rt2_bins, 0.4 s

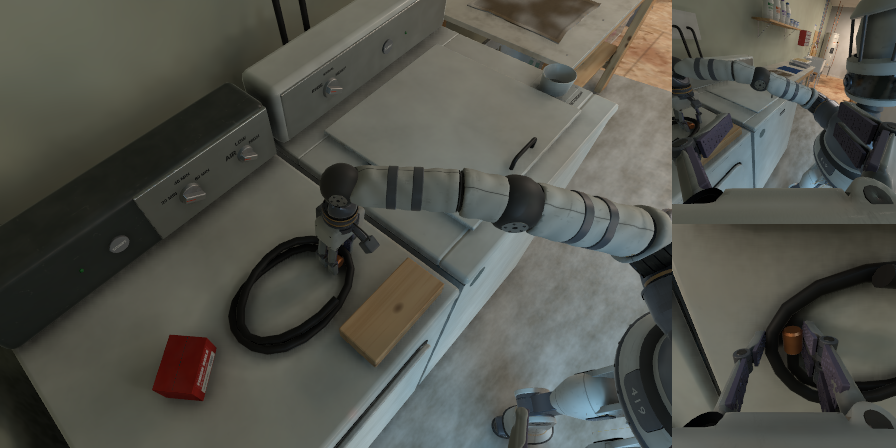R 580 -293 935, 7 -1 -100, 71 71 4, 45. L 321 78 1217, -33 -93 -16, -94 31 14, 120. Camera 552 135 1692, 3 -55 -83, -100 2 -6

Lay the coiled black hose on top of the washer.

0 128 127 162 134 110 126 179 128 128 128 128 128 128 0
